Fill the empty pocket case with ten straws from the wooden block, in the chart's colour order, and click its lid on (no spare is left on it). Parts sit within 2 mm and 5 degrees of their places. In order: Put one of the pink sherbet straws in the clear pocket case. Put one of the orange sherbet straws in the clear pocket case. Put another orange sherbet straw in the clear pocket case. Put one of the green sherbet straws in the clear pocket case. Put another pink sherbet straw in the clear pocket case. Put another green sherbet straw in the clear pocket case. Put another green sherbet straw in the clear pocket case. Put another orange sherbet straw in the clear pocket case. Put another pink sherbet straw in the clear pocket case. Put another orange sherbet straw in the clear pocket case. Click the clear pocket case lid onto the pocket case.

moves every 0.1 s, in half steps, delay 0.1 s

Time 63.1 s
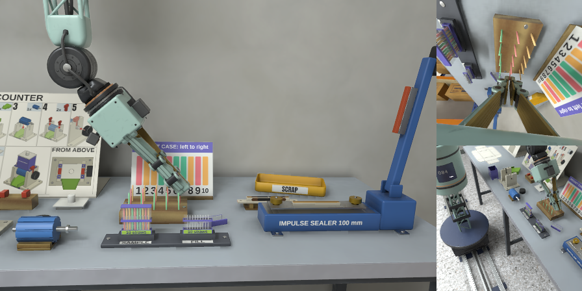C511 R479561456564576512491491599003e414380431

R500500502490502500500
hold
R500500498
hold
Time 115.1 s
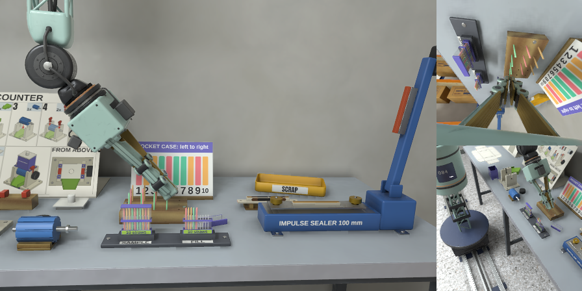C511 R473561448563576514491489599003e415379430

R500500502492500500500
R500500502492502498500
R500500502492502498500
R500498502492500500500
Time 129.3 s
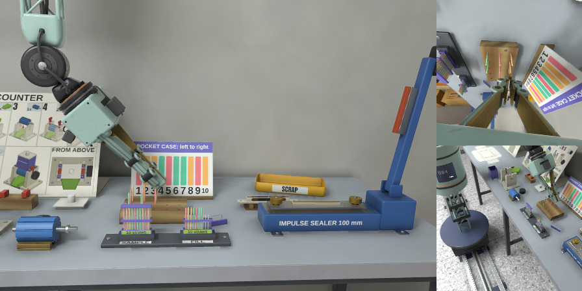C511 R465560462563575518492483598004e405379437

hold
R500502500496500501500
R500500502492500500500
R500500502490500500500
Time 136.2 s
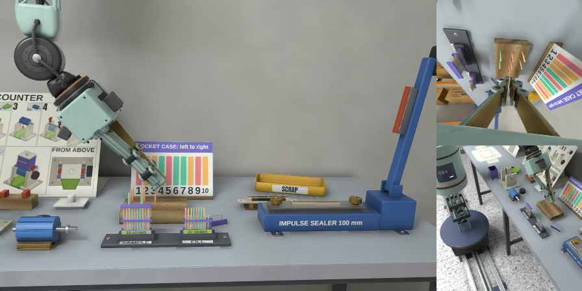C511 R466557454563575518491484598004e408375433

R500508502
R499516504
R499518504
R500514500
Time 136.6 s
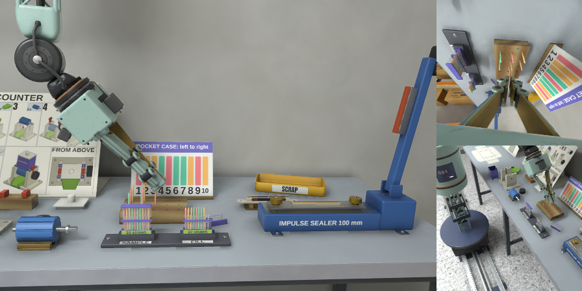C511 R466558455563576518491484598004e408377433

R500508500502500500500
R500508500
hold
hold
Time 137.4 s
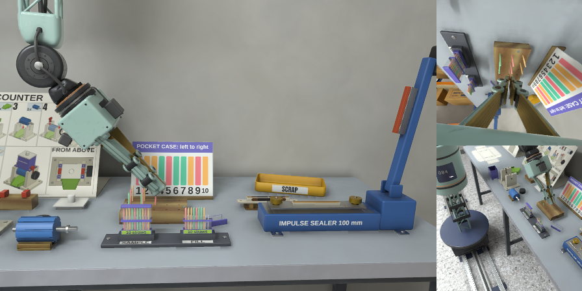C511 R466561455563576516491486599003e408379435

R500498502490502500500
R500500502492500498500
R500500502492500498500
R500500502492500500500
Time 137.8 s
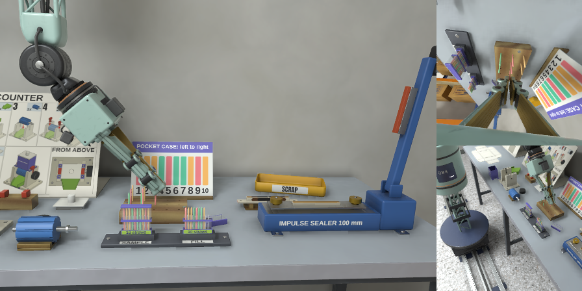C511 R465561455563577511491493599003e405378437

R500498502492500500500
R500498500494500499500
R500500500496500499500
R500500500
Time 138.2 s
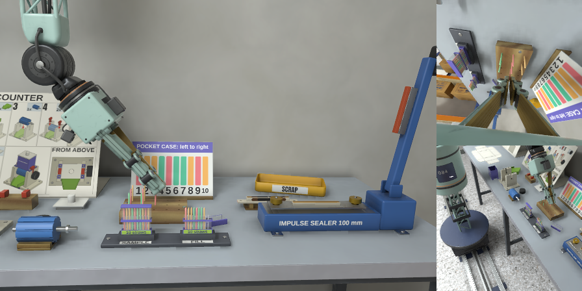C511 R465561455564577507491499600003e404378438

hold
hold
R500482500
R502460500
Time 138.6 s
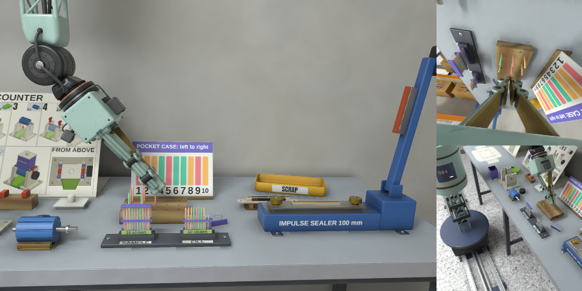C511 R465561455564577506491500600003e403378438

R502432499
R508420492
R531430469
R555452444
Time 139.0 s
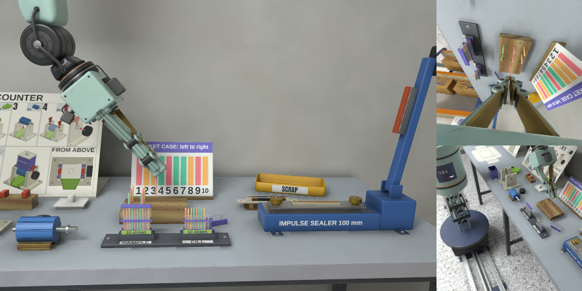C511 R466548455564577506491499600003e400367431

R573480432
R576494426
R577502424
R574502426
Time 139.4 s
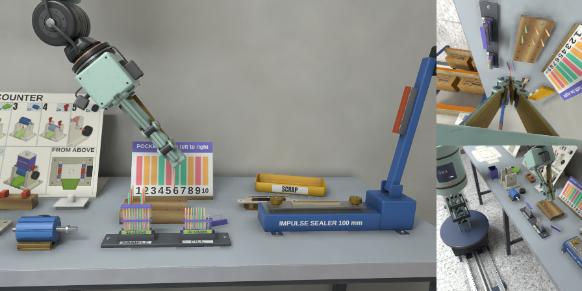C511 R480541441563577506491499600003e411361418

R566502434
R552504447
R535506466
R519508480
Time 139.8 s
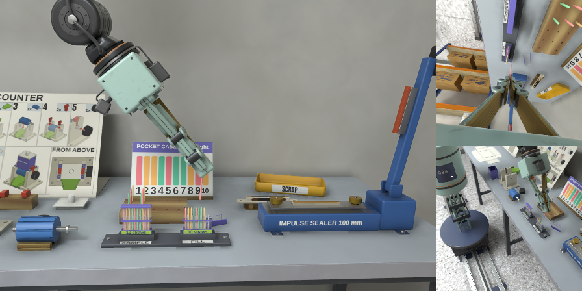C511 R494542427563577507491499600003e423361406

R508506492
hold
hold
hold
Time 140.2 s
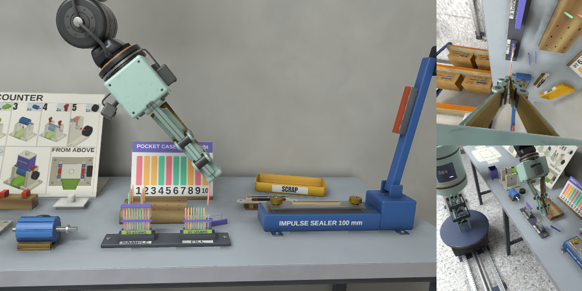C511 R497543424564577506491499600003e426362404

R496502499499500496500
R494504500500500492500
R494512500500500492500
R496518501500500494500
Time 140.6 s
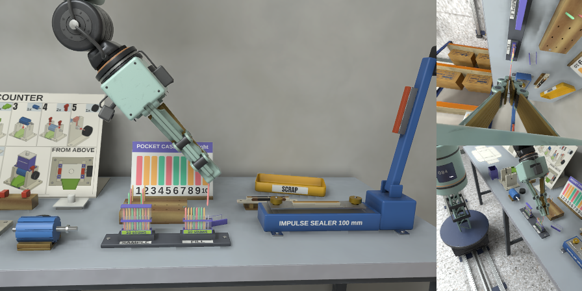C511 R496544424566575506491500600003e426364406

R498522501
R498524501
R500528500
R500532500
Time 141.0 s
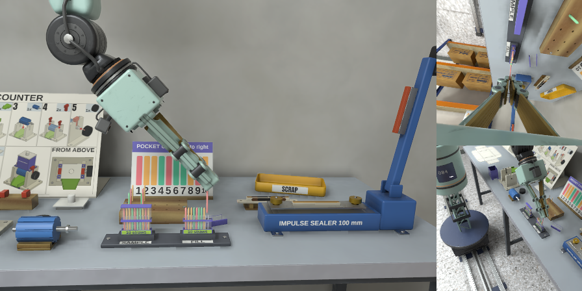C511 R496548425568573506491500600003e427369410

R500540498
R500542500
R500534500
R498524500500500500506
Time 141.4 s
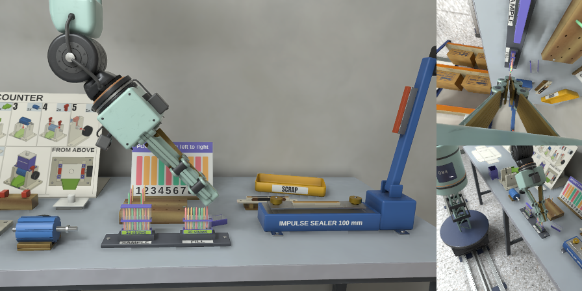C511 R496556424568573506491500600003e431376413

hold
R500504500
hold
R500496500
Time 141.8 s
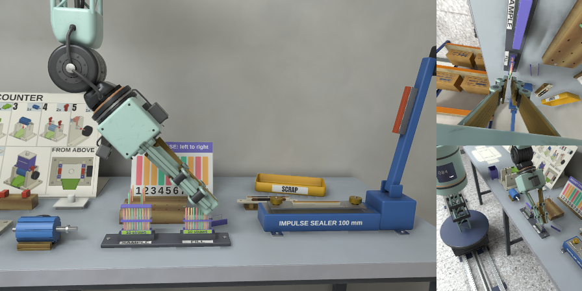C511 R496559424568573506491500600012e432380414

R500482500
R495466503500500500495
R473462524504500501500
R450468551505500503500
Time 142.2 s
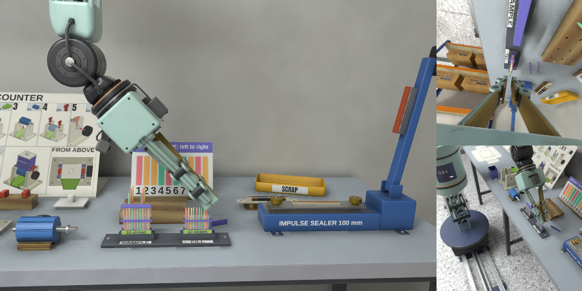C511 R495556425568573506491500600012e430376413

R432484567507500504500
R426496574509500504500
R423502576509500504500
R421502577509500504500
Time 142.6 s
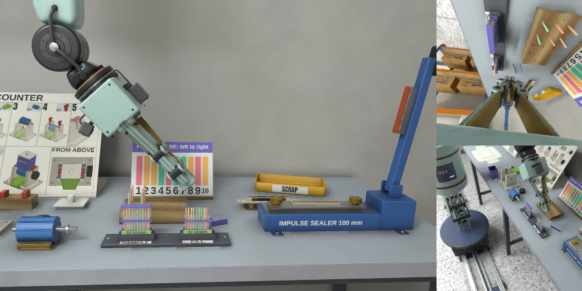C511 R482551438566574510491494599004e418371421

R421502577509500504500
R426504574509498504500
R437512562509498504500
R451520547507500504500
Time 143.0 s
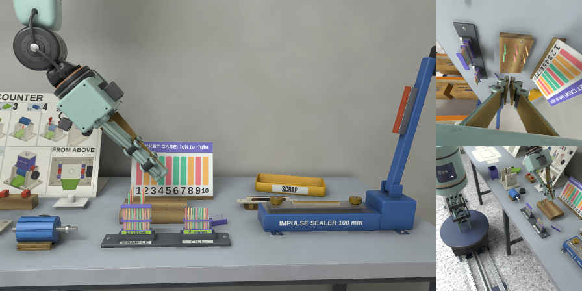C511 R465552454565575515492488599004e404371432

R473524526505500503500
R489522512
R500512500
hold
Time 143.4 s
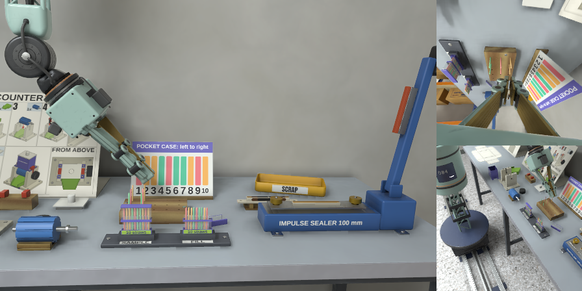C511 R458556461564575517493484598004e399375438

hold
R502508500502498500500
R501516502
R500518502
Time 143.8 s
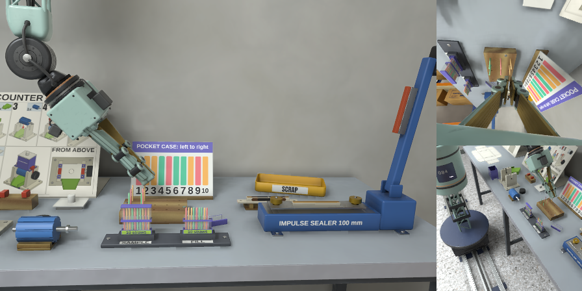C511 R458557461563575518492483598004e400376438

R497512503
R499510504
R500508502
hold
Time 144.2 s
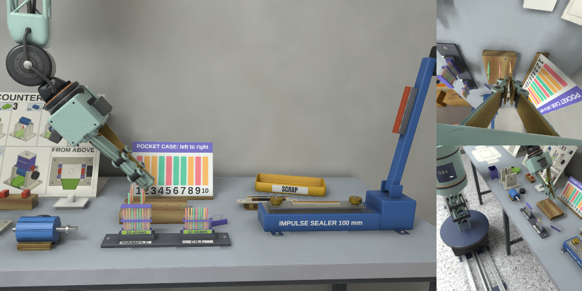C511 R458560461563575518491483598004e401379440

hold
R502502500496500501500
R501500502492500500500
R500500502490500500500
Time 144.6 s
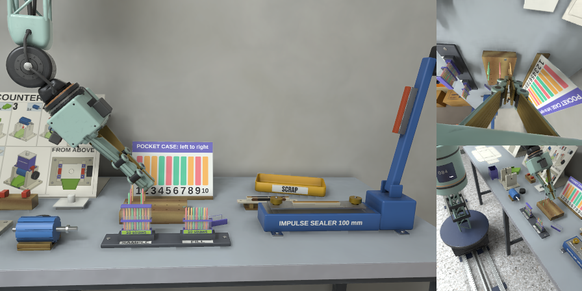C511 R458561461563576518491484598004e401379440

R498500501490500500500
R500498502490500500500
R499498504492500500500
R500500502492500500500
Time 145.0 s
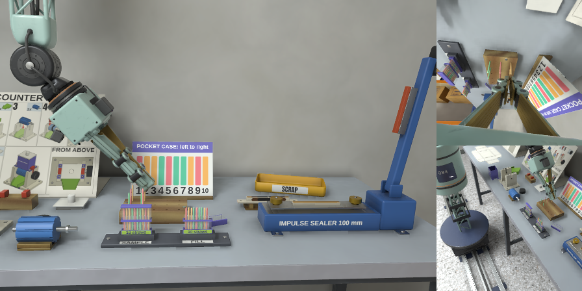C511 R458561462563576512491492599003e398379441

R500500500492500498500
R500500500492500498500
R500498502492500498500
hold
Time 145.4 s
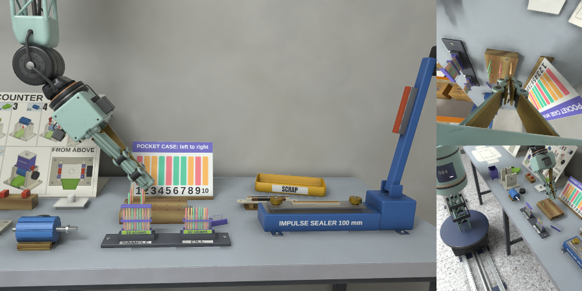C511 R458561462564577508491498600003e396379442

hold
hold
R500484498
R500462498500502500500
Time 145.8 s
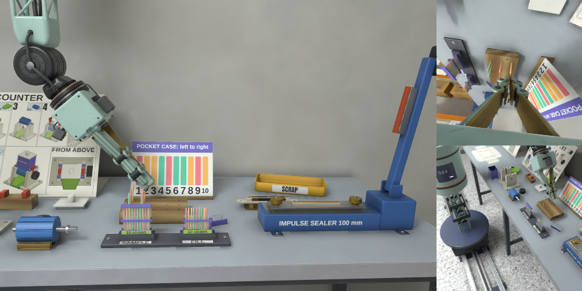C511 R458561462564576506491500600003e396379443

R503432497
R508418494
R530428470
R556452448
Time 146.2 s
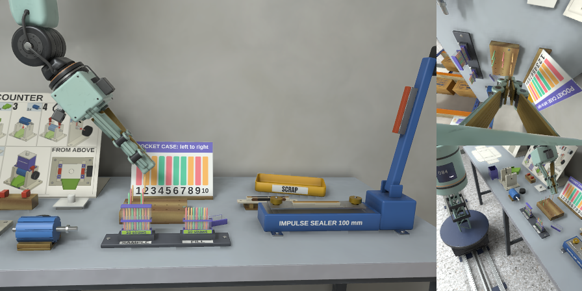C511 R458548462564576506491499600003e393367436

R574480434
R578494429
R578502427
R579502425
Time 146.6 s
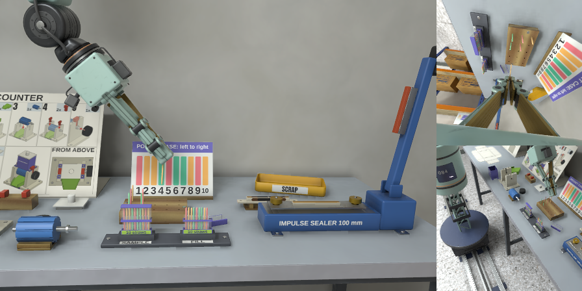C511 R472541449564577506491499600003e404361424

R578500427
R575500430
R567502438
R554504448
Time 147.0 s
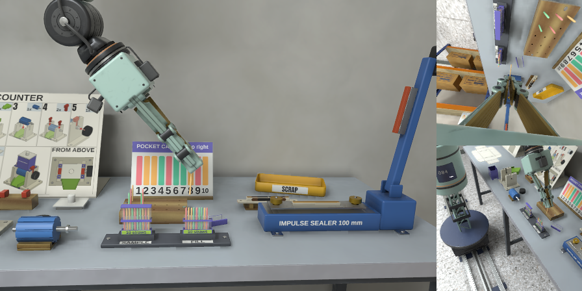C511 R489542433564577506491499600003e418361411

R535506466
R519508480
R506506493
hold
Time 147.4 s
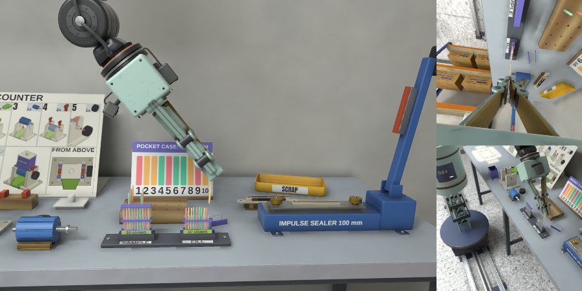C511 R498543425564577506491499600003e426362404

hold
R500500500
hold
R498502500499500496500
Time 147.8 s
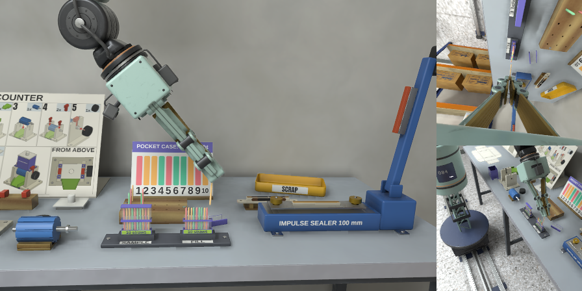C511 R498543425564576506492499600003e426363404

R496504501500500494500
R494510500500500494500
R496514501500500494500
R498520501499500496500
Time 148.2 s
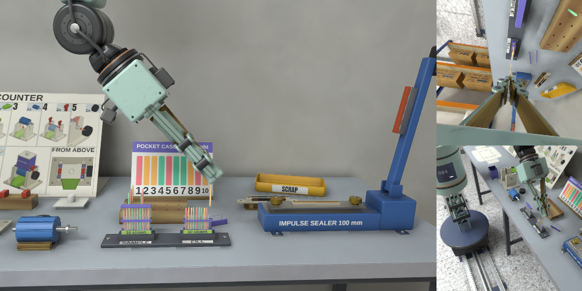C511 R497544424567574506491500600003e426365407

R498526501
R500530500
R500532500
R500540500
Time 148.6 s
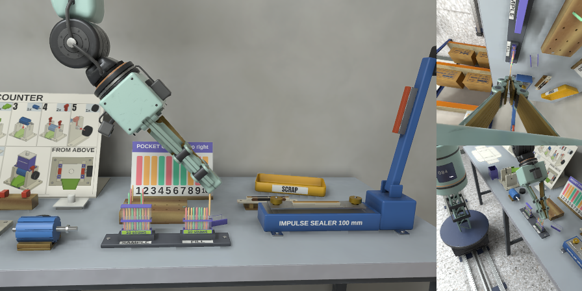C511 R497549425568573505491501600003e428370410

R500544500
R500536500
R499522498500500500506
R498510500
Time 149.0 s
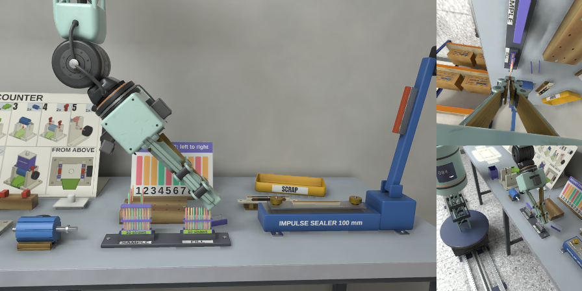C511 R497558425568573505492501600003e432378413

hold
hold
R500496500
R500482500502500500500
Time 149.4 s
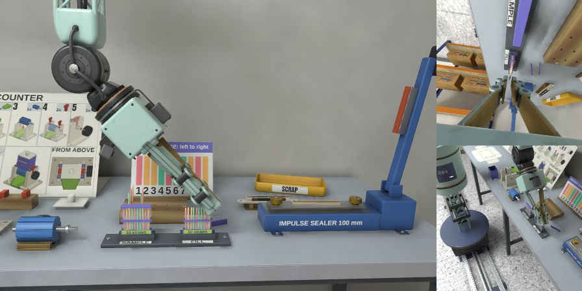C511 R497559425568573505492501600012e432380414

R500464500504502501500
R500450500511510507500
R501448502517518515500
R501456504520522519500
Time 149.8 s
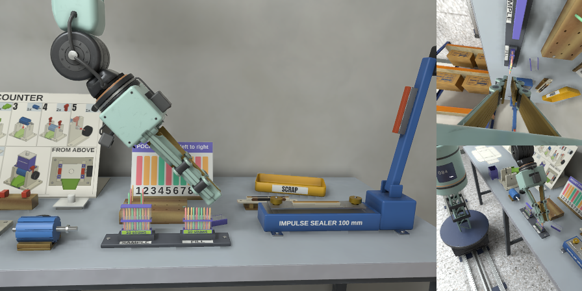C511 R497553425567574506495497600012e430373410

R502466509519522523540
R504480516519522523540
R505490520521520524540
R504500524521520524540
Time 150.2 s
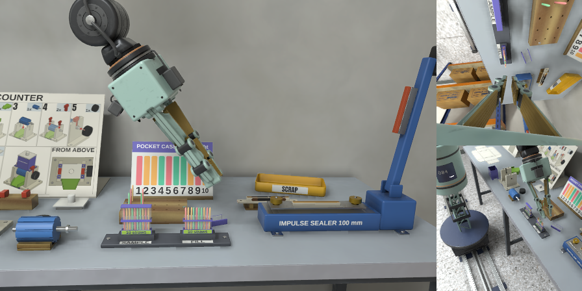C511 R497545427556582507513483598022e427361402

R505502522520520526538
R504502524520518526500
R506502524520518526500
R506502524520518526500
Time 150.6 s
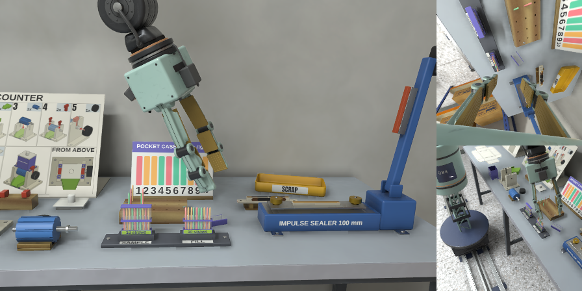C511 R498545431544589511530474592072e429359397

R506502524520518526500
R506500524520518526500
R508498527518518527500
R510500527518516527500
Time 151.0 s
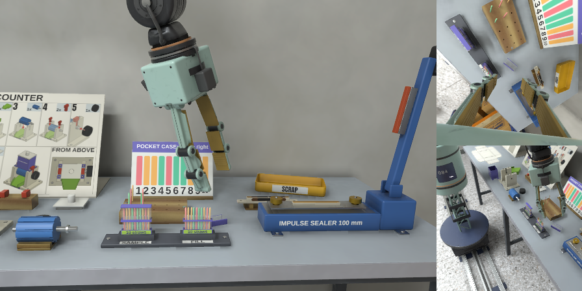C511 R498547436528594519550469581074e433360392

R510504525518516527500
R509510523519516530500
R506516518519516530500
R504524516517516529500
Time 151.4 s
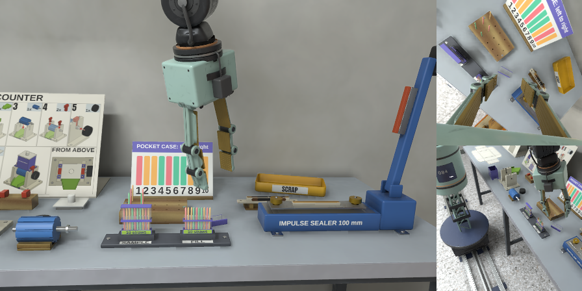C511 R499548441511595528566472569074e440364388

R503530513517516529500
R504536509517516531500
R502542507515514531500
R503548505515514529500
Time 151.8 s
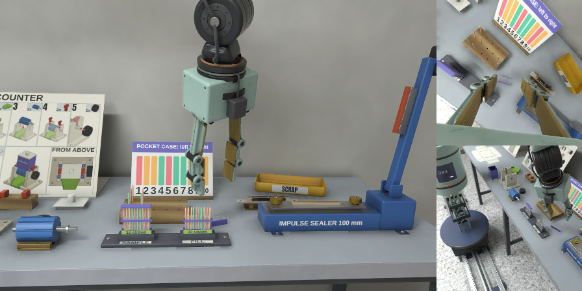C511 R500553444494593537580481558074e450375384

R499552504515514529500
R500548500514512526500
R500544500513510522500
R500532498509508515500
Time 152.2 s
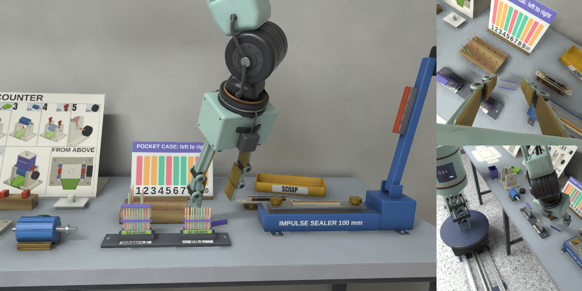C511 R500563445479586547587495548074e461390380

R500520498506506510500
hold
hold
hold
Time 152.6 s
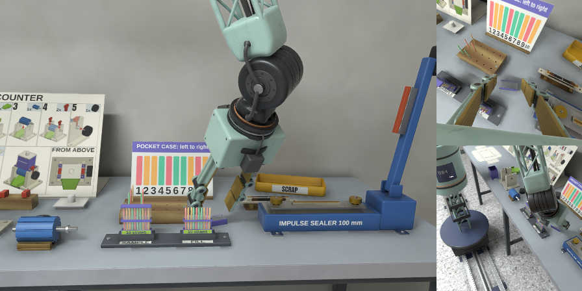C511 R500568445474582551590500544074e465398378

R500514500
R502528500
R500530500
R500520500
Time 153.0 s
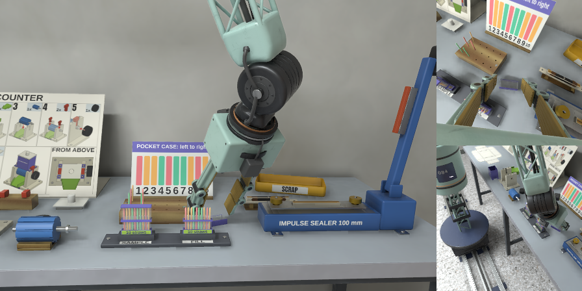C511 R500571445474582551590500544074e466400379

R500510500
hold
hold
R500500500500500500473
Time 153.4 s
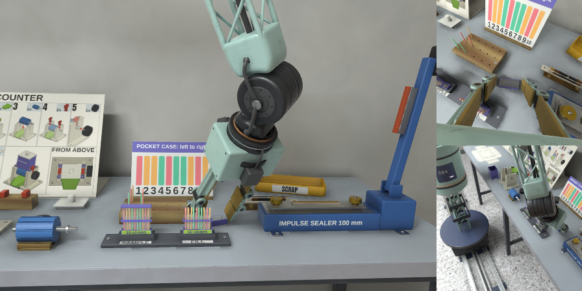C511 R500574445475582551590500544074e467403379

hold
hold
hold
R500498500
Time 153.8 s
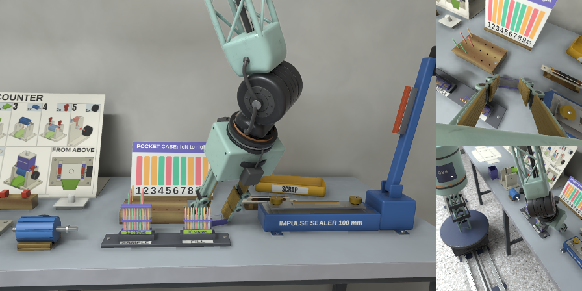C511 R500574445475582551590500544058e467403379

R500482500
R500462500496500499500
R500446498484502496500
R499440498471504493500
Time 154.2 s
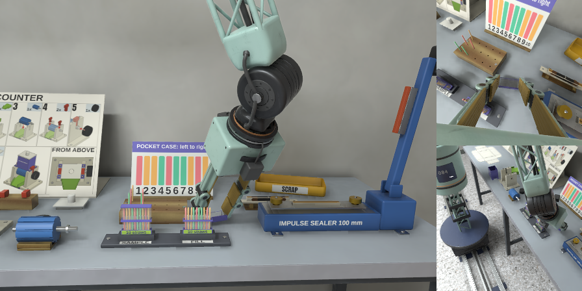C511 R500570445475582551590500544058e465399379

R497444497461506490500
R497450495459506490500
R496460493459506490500
R494470490457506489500
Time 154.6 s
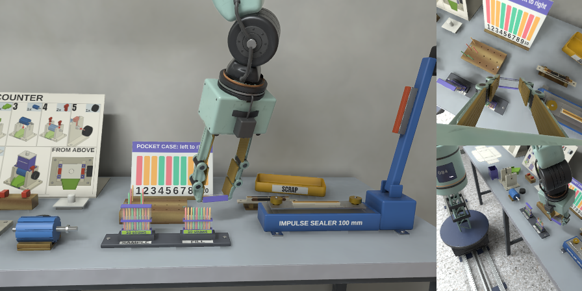C511 R500558444482593533592504539058e454383386

R495476488458506487500
R493484488458506487500
R493490486458508487500
R491496485458508487500
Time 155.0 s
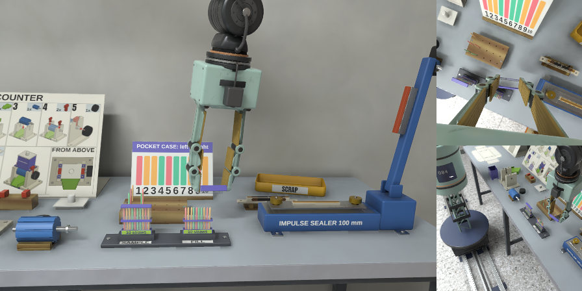C511 R498553442490599506594507533058e444377396

R490500483458506487500
R492500483458506487500
R492500483458508487500
R490502483458508487500
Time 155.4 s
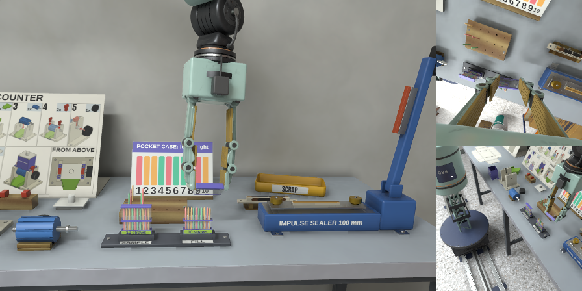C511 R496552438498598479596508526058e438380408

R490500483458506487500
R492500482458506487500
R492500483458506487500
R490502483459506490500
